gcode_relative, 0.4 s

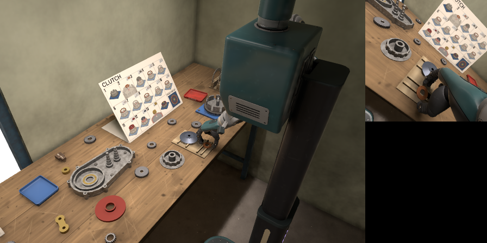R 284 -193 29, 0 0 -100, 100 8 0, 48, tips 15 15 124, 23 78 125, 6 78 125, -10 40 66, -21 39 59. Base. Camera -150 643 861, 45 -66 -61, -82 -58 2

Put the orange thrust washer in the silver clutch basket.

G91 G1 X-0.5 Y0.1 Z-10.0
